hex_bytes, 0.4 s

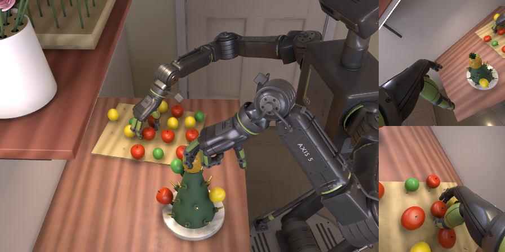R -165 970 1073, -1 100 0, -82 -1 -58, 51, tips 15 14 124, 23 82 126, 7 79 126, -10 40 66, -22 39 60. L 50 653 615, 0 100 0, 100 0 -10, 96, tips 15 11 123, 24 -105 124, 6 -105 125, -10 -40 66, -21 -39 60. Base. Camera 1015, -1 66 75, 100 2 0

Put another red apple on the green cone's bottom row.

8077F982F8008008008BC8017E78008007C98007FF7A2800800800800800800800800800800800800800000800800800800800800800800800800800800800800800800800800
